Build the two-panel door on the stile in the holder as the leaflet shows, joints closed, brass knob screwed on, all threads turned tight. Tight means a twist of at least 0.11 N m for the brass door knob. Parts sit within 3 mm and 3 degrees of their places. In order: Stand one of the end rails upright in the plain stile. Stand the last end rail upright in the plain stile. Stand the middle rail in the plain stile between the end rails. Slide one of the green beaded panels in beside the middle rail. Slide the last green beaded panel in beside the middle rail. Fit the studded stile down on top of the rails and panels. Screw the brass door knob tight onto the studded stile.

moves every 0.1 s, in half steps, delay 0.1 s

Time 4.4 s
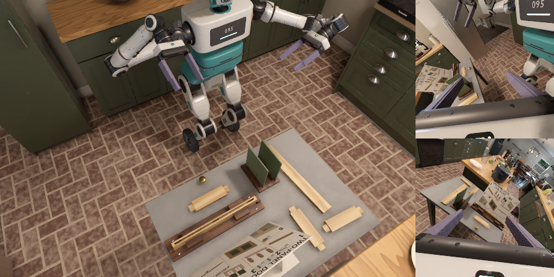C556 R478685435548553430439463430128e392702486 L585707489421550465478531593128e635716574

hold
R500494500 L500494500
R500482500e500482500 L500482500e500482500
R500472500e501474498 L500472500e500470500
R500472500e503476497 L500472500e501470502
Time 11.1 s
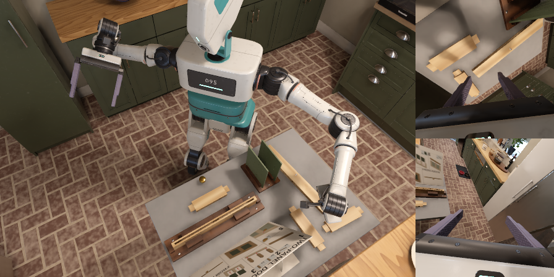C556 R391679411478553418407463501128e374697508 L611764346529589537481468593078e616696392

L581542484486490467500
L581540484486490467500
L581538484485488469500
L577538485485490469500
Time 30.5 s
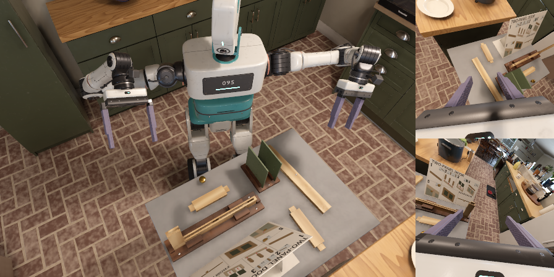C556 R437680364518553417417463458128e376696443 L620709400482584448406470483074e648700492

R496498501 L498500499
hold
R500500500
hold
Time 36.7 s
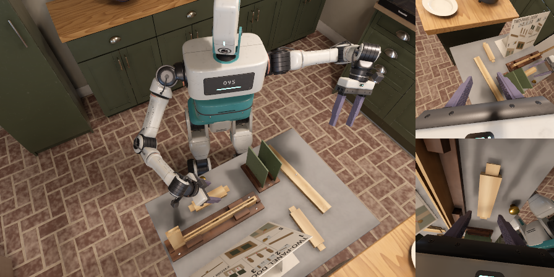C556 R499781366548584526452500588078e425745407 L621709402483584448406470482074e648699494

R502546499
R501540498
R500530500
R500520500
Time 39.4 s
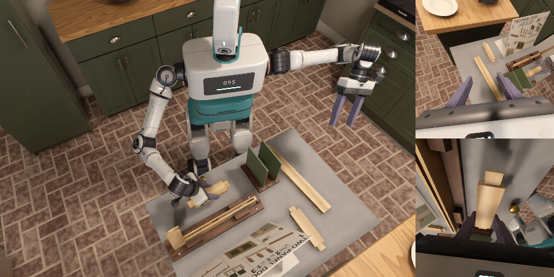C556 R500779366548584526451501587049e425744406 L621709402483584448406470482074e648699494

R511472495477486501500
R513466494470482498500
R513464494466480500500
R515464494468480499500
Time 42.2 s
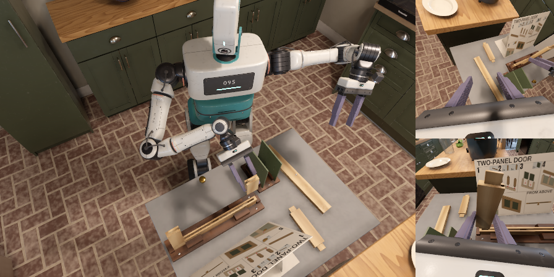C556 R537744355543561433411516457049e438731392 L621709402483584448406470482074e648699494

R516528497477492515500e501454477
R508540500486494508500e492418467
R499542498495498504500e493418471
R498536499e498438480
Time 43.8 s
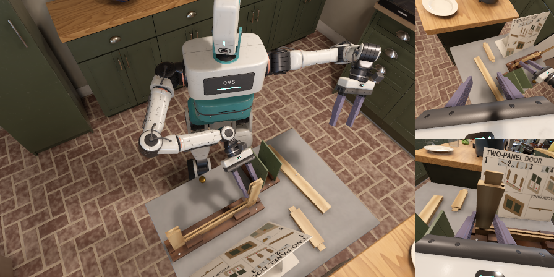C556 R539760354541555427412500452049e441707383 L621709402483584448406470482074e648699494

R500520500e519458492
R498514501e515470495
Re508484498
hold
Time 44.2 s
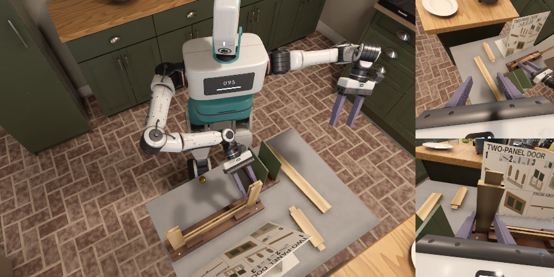C556 R539764354541554427413500452049e445699382 L621709402483584448406470482074e648699494

R500502500
hold
hold
R500502500500500500525
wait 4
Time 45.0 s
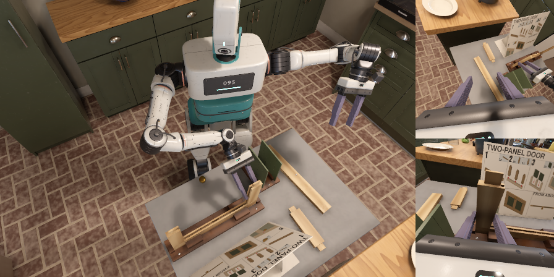C556 R539764354541554427412500452049e445699382 L621709402483584448406470482074e648699494

hold
R499498502
R491490517
R479480533
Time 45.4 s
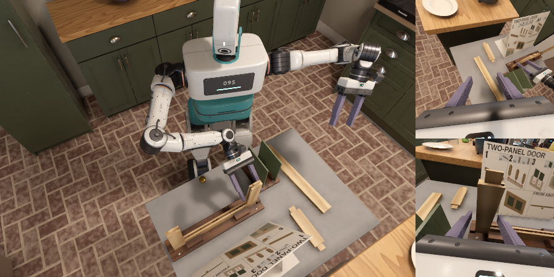C556 R539764354541555427413500452074e445699382 L621709402483584448406470482074e648699494

R462468541502500501500e471476502
R448458536505500503500e456464505
R437454504505498503500e427452515
R427456472507498504500e406444528
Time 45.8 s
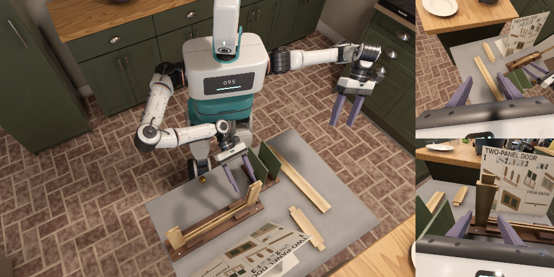C556 R531757362540556428413500451074e439694382 L621709402483584448407470482074e647699494

R421456453511498507500e391442541
R421452453511498507500e394446550
R420454461510498505500e401454559
R416456471510498505500e409462567
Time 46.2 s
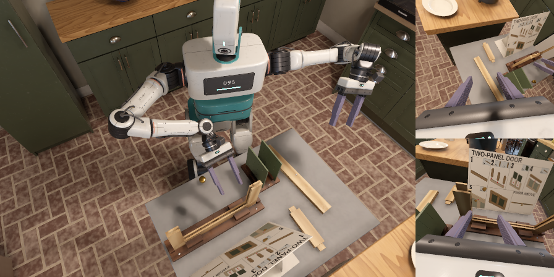C556 R515747354539562432413500450074e417683391 L621709402483584448407470482074e648699494

R411458481510500505500e413476572
R408458492507500504500e417486579
R404460501507498504500e423498585
R402462508508498506500e427508591
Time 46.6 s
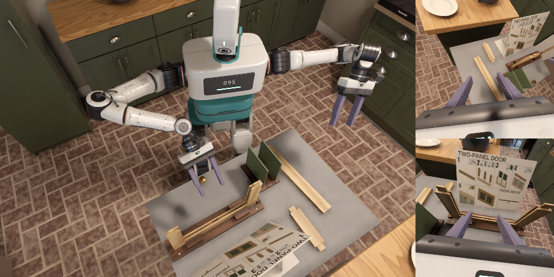C556 R495738350538568437414501449074e397677407 L621709402483584448407470482074e648699494

R402462513508498506500
R402462515508500506500
R403462516508500506500
R403464518508498506500
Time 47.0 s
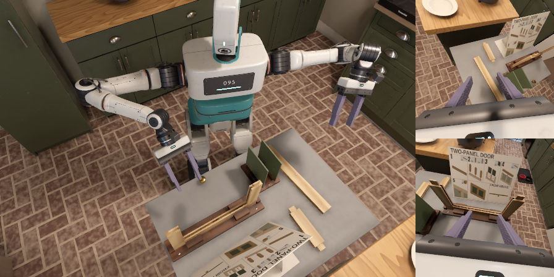C556 R474729353537573442415501448074e383682427 L621709402483584448407470482074e648699494

R403462525508498506500
R405462532511498507500
R407462538511498507500
R408462542511500507500
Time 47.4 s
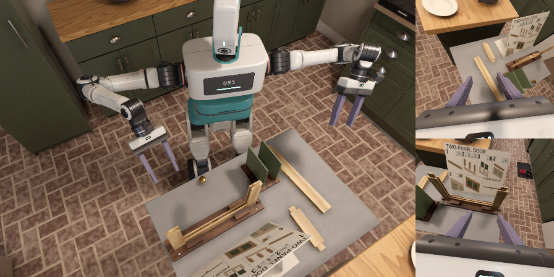C556 R454720358536577447416502446074e377692442 L621709402483584448407470482074e648699494

R409462546511500507500
R414462547511498509500
R428470538511498507500
R448478528508500506500
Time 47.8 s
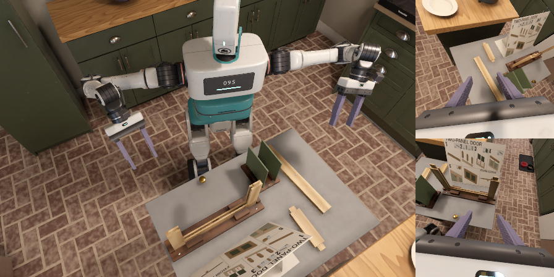C556 R435712368533581453417502445074e376699450 L621709402483584448407470482074e648699494

R471488515e501502498
Re502502491
hold
R499502498
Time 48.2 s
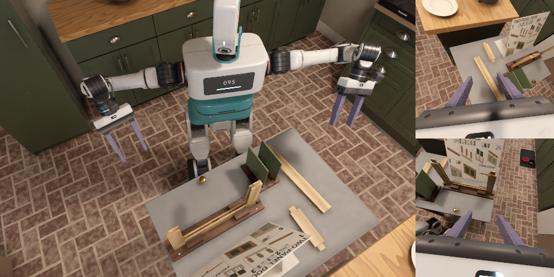C556 R428708372532584455417502445074e376701451 L621709402483584448406470482074e648699494

hold
hold
B500500501
B499500506
B499500514
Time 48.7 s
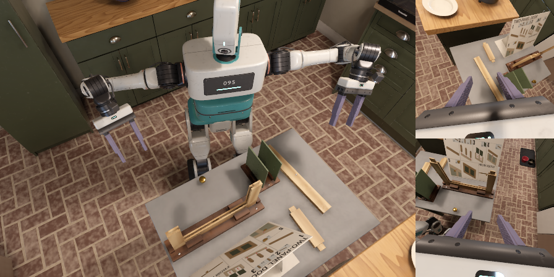C556 R428709372531584455417502445074e376701450 L621709402483584448407470481074e648699494

B498500522
R502500499 B497500529
L501500502 B496500535
B496500542
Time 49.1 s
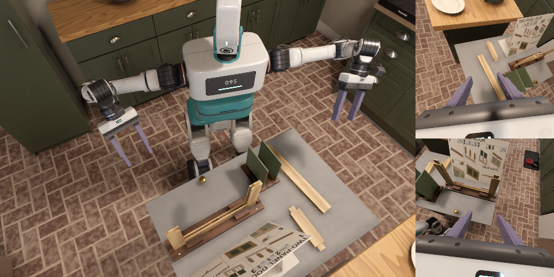C556 R435709368534584458420502440074e378700443 L626709409486584447408470476074e646699503

B496500548
B495500554
R502500499 B494499559
L501500502 B493499564
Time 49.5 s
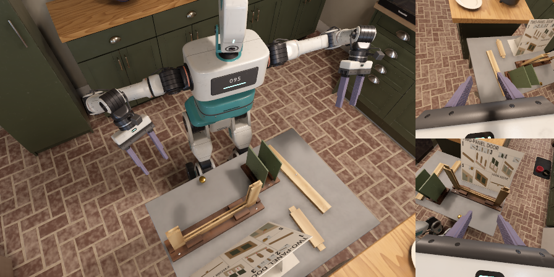C556 R451709360540584463429502429074e384700426 L634709429494584446412470463074e641699524

L501500502 B493500569
B493500573
B493499576
B493499579
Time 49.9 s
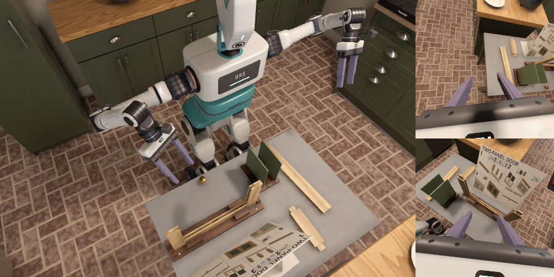C556 R477709353546584472446502416074e397700404 L642709459505584446422470446074e628700553

B492499581
B492500582
L501500502 B492500583
B492499584
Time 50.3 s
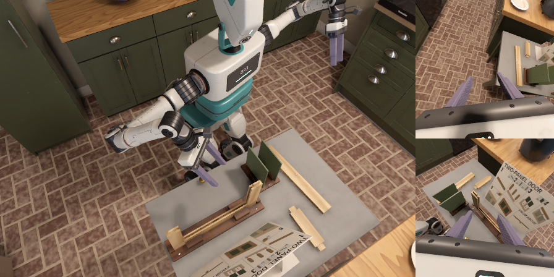C556 R508709352552584484468502405074e418700382 L642709495519584448437470428074e606700583

B492499583
R500500500 B492499582
B492500580
B492500578
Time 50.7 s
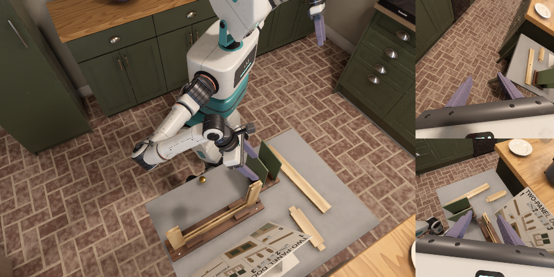C556 R539709359554584498493502400074e445700365 L633709531531584455457470415074e576700607

B493500574
B493499571
R499500498 B494499567
L499500498 B494499563
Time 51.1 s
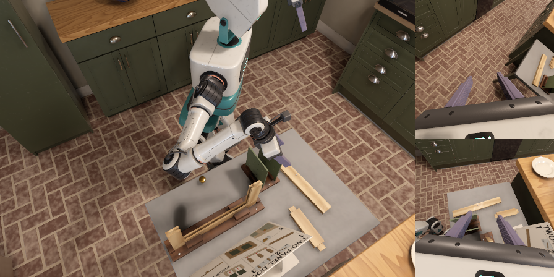C556 R565709372553584510515502401074e472700356 L618709561540584463478470407074e544700622

B495500557
B495500551
L502500499 B496500545
B496500539
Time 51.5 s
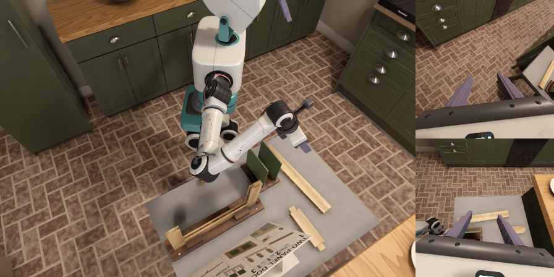C556 R583709386551584519533502406074e494700354 L601709580546584471495470405074e518700628

R499500498 B497500533
B497500526
R498500499 B498500518
R498500499 L501500498 B499500511
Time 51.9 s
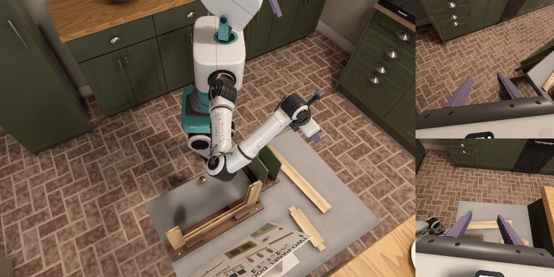C556 R592709395548584524542502409074e507700354 L590709591549584476505470405074e503700630

hold
B496500500
B489500498
B480500497
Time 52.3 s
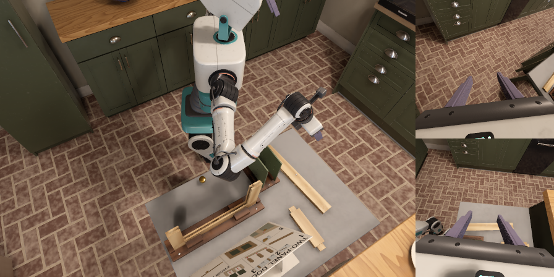C556 R593709397548584525544502410074e508701355 L588709592549584477507470405074e500699630

B473500497
B466500497
B459500496
B453500495
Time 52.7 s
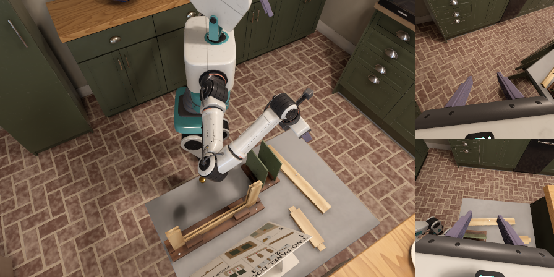C556 R581709395548584525543502410074e496701354 L578709591549584476506470405074e490699629

B448500494
B443501493
B439501493
B435500493
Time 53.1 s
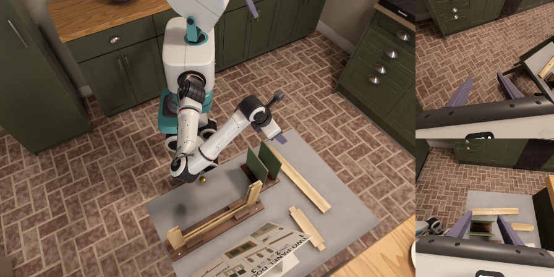C556 R557709394549584524542502409074e471701354 L557709589549584475504470405074e470699629

B432500492
B431501492
B430501492
B429500492
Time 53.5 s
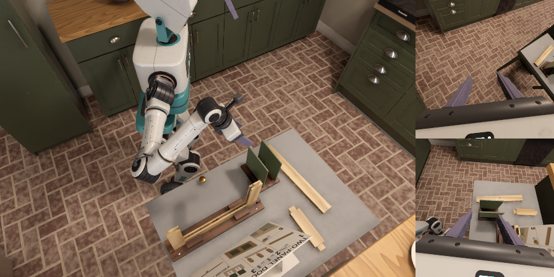C556 R525709392549584523539502408074e438701354 L530709587548584474502470405074e444699629

B429500492
B430501492
B432501492
B435500493
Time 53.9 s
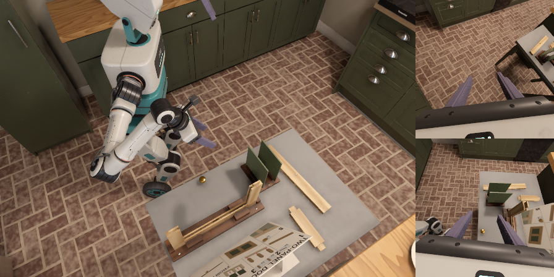C556 R491709391550584522537502407074e404701355 L501709586548584473499470405074e416699630

B439500493
B444500494
B449501494
B454501495
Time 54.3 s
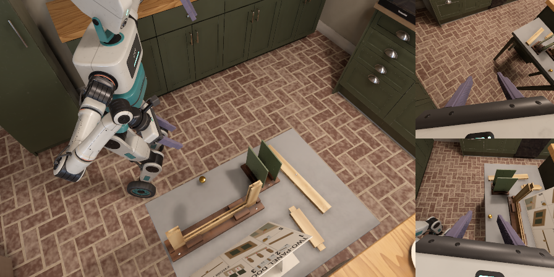C556 R462709390550584521535502406074e374701357 L476709586547584472497470405074e392699632

B460500495
B467500496
B474500497
B481500498
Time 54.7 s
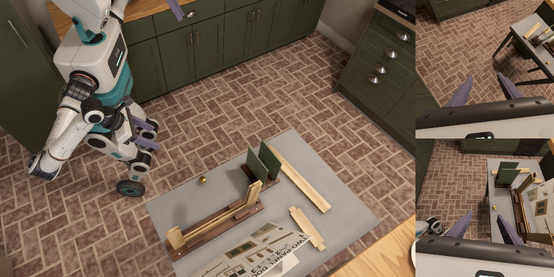C556 R442709391551584520534502406074e354701358 L459709586547584471496470405074e376699633

B488500499
B496500499
B503500494
B509500486
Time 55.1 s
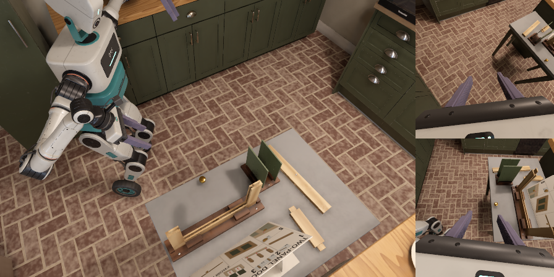C556 R436709391551584520533502406074e348701359 L454709586547584471495470405074e371699633

B515500476
R499500498 L501500498 B520499467
B526499458
B531498450
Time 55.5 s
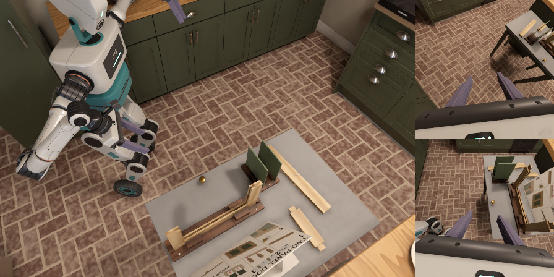C556 R435709385552584516527502404074e345701359 L466709578545584468489470405074e386699631

L504502499 B535498442
R499502498 B538498436
B541498431
B545497426
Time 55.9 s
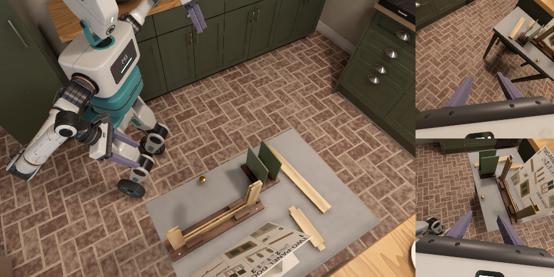C556 R429709369554584507510502401074e336701359 L493709554538584461473470409074e423699620

B547496423
B548496421
L499498498 B548496420
B548497420
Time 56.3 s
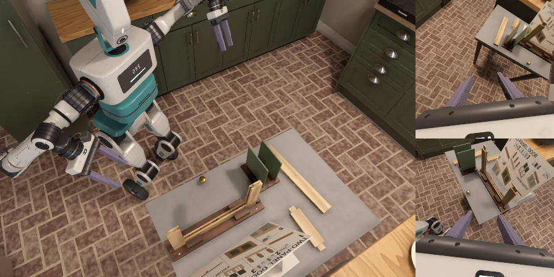C556 R417709351554584495487502401074e324701363 L522709516528584453453470417074e470699596

B548497421
B547497423
B544497427
B541497432
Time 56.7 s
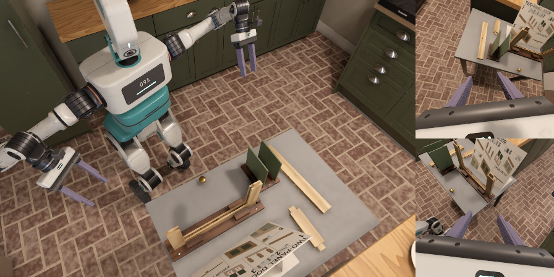C556 R401709335551584482464502407074e313701369 L543709470516584448434470431074e511699561

B538497438
L499500502 B534498444
R500500500 B529499452
B524499460
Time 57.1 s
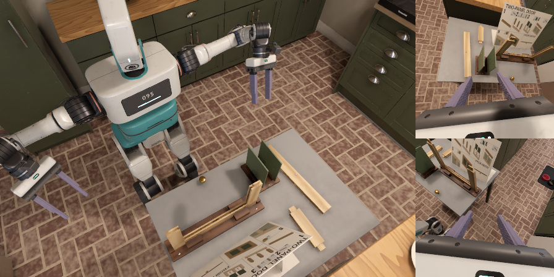C556 R385709325547584472446502416074e306701375 L550709430506584446422470445074e537699525

B519499469
R500500500 B513500478
B507500487
R502498501 L502498506
